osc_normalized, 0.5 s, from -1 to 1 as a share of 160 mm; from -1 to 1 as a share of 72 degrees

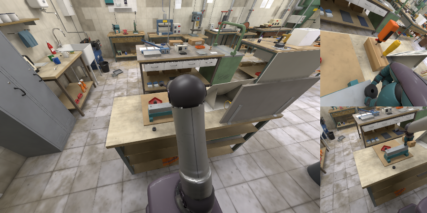R 623 -106 150, 0 3 -100, 66 -75 -2, 15, tips 15 25 124, 15 66 125, 7 45 63, -10 43 56, -22 42 51. Base. Camera 23 138 709, 71 -14 -69, -19 -98 0

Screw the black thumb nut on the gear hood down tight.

[-0.009, 0.001, 0.001, 0.000, 0.004, -0.831, 1.00, 0.000, 0.000, 0.000, 0.000, 0.000, 0.000, 0.000, 0.000, 0.000, 0.000, 0.000, 0.000, 0.000, 0.000, 0.000, 0.000, 0.000, 0.000]
